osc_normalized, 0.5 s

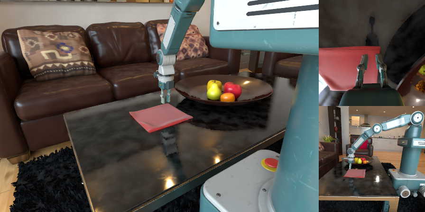R 650 -96 476, 9 0 -100, 1 -100 0, 18. Base. Camera -49 347 790, 80 -46 -38, -52 -85 -5

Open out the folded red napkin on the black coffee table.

[0.005, -0.004, -0.029, 0.000, 0.000, 0.000, 0.48, 0.000, 0.000, 0.000]
